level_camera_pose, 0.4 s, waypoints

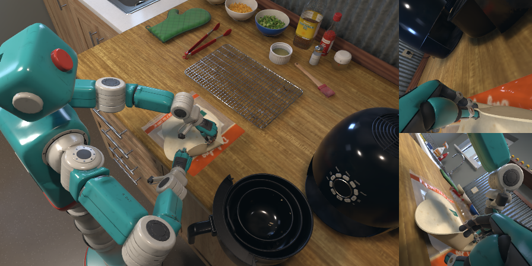R -45 799 477, 10 87 48, 17 -49 86, 30, tips 10 11 82, 15 51 83, 4 51 82, -7 26 43, -14 25 39. L 38 806 552, 3 100 -1, -97 3 23, 0, tips 9 -26 83, 14 -31 82, 5 -32 85, -7 -28 38, -14 -27 35. Camera 855, 1 81 59, 100 -1 0
R489700369510587548517451586030t500500500i500500500m500500500r500500500l500500500 L509702388503600499403503523000t500500500i500500500m500500500r500500500l500500500

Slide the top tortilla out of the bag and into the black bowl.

R489704376508587549514450586030 L510702388t502484495i499506497m497509495
